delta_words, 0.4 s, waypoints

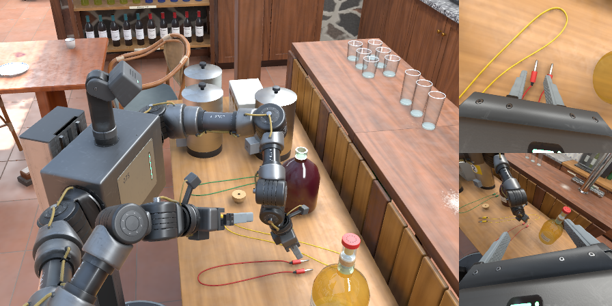R -3 727 820, 66 46 60, 75 -41 -52, 110. L 220 1117 1093, 43 90 8, 18 0 -98, 35. Base. Camera 1180, 0 56 83, 100 0 0

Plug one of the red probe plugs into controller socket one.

R right 0 L down 47 tipaway 1 cw 1 B500500500
